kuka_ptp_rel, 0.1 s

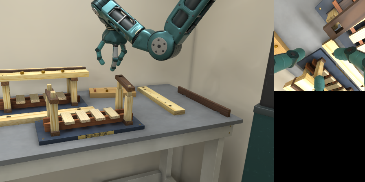R joints -14 25 98 -51 -114 -94, 532 14 225, 22 -7 -97, 5 100 -6, 55, tips 0 -35 153, 31 18 152, -31 18 152. Torso joints 812. Base. Camera -241 720 425, 64 -72 -28, -74 -67 5

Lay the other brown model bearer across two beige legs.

PTP_REL {A1 -0.95, A2 -3.04, A3 4.68, A4 0.33, A5 0.67, A6 -5.78}
